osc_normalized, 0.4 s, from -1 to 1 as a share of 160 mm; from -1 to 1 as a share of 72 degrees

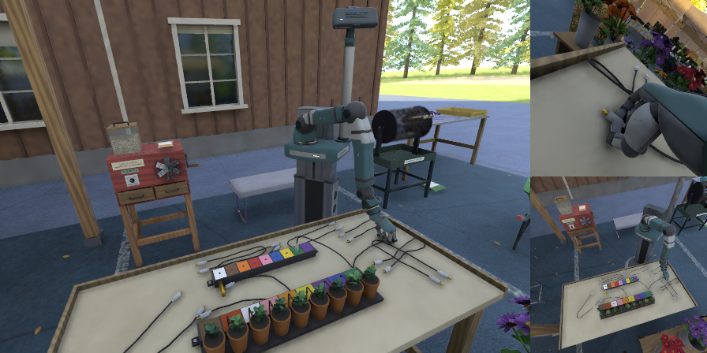R 284 498 -3, -5 6 -100, 52 85 2, 2, tips 18 33 106, 19 56 108, 6 44 70. Base. Camera 1363 613 712, -76 -53 -37, -55 83 -5

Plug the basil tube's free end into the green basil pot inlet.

[0.048, -0.095, -0.004, 0.188, 0.181, -0.321, 1.00, 0.000, 0.009, -0.003, -0.001, -0.010, 0.000, 0.000, 0.001, -0.017, 0.000, 0.000, 0.000]
